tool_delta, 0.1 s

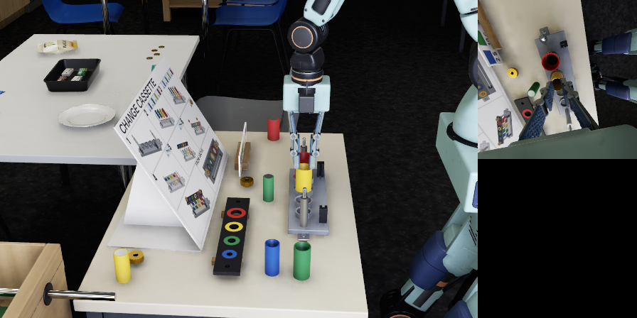R 133 649 1277, 0 100 0, 100 0 -9, 20. Base. Camera 1548, -1 45 89, 100 2 0

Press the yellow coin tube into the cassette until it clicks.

R500501501500500500501 B500500500
